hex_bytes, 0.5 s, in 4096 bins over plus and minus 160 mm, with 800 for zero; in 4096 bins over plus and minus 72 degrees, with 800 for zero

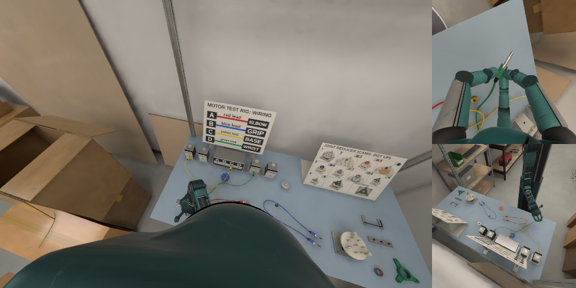R -185 845 211, -51 83 23, -24 -39 89, 5, tips 0 -20 151, 6 3 153, -5 3 152. Base. Camera 931, 0 81 59, 100 0 0

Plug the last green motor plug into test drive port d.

5E594857369B767985E1A8008147EA7F67F57DD8188017E9800800800
